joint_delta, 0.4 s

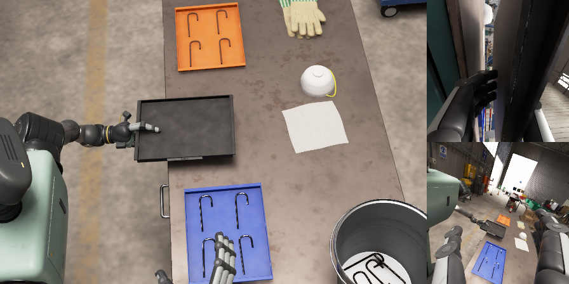R joints 58 56 -16 107 -65 59 140, 438 -153 576, -20 98 -7, 89 21 41, 126, tips 0 -75 145, 23 74 147, 0 74 147, -23 74 147. L joints -42 20 36 83 -28 56 -162, 315 535 54, 98 -12 12, -12 1 99, 0, tips 0 8 144, 23 -8 146, 0 -7 146, -23 -7 146. Torso joints 792. Camera 502 -667 1738, 0 56 -83, 100 -7 -5

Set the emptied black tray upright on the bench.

L489515453484576480530500t500473482i500518491m500518491r500519490
